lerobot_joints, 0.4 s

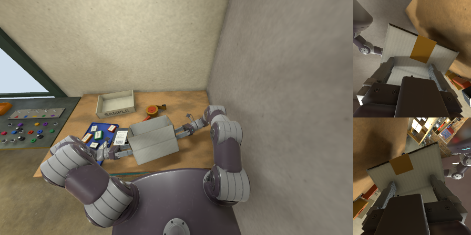R joints 11 69 35 56 -118 -94 -121, 413 -55 140, -28 95 -10, -74 -15 66, 94. L joints 45 59 53 55 -128 -94 -127, 350 233 136, 13 -99 -9, 73 15 -67, 94. Torso joints 786. Base. Camera 17 -9 864, 59 -8 -80, -13 -99 0
{"right_j1.pos": 10.9, "right_j2.pos": 69.3, "right_j3.pos": 34.6, "right_j4.pos": 55.8, "right_j5.pos": -117.5, "right_j6.pos": -94.0, "right_j7.pos": -120.8, "right_grip.pos": 100, "left_j1.pos": 45.4, "left_j2.pos": 58.8, "left_j3.pos": 52.7, "left_j4.pos": 54.6, "left_j5.pos": -128.1, "left_j6.pos": -93.6, "left_j7.pos": -127.2, "left_grip.pos": 100, "t1.pos": 786.3, "forward.pos": 0.0, "left.pos": 0.0, "turn_left.pos": 0.0}

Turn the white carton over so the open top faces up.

{"right_j1.pos": 10.1, "right_j2.pos": 66.0, "right_j3.pos": 40.2, "right_j4.pos": 54.0, "right_j5.pos": -117.4, "right_j6.pos": -86.6, "right_j7.pos": -149.2, "right_grip.pos": 100, "left_j1.pos": 46.3, "left_j2.pos": 55.3, "left_j3.pos": 58.7, "left_j4.pos": 52.4, "left_j5.pos": -127.8, "left_j6.pos": -86.5, "left_j7.pos": -156.0, "left_grip.pos": 100, "t1.pos": 786.2, "forward.pos": 0.0, "left.pos": 0.0, "turn_left.pos": 0.0}
